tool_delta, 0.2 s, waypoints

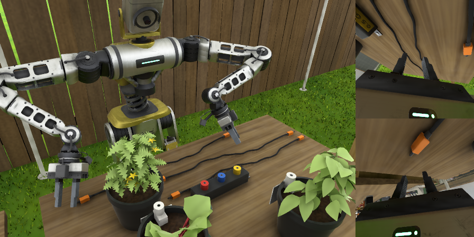R -347 621 548, 1 73 -68, 99 -10 -10, 40. L 237 599 858, 52 82 -23, 15 17 97, 40. Base. Camera 668, 0 51 86, 100 1 0

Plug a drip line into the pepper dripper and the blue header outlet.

R514513486528504527500 L509545486470493474500 B500500500
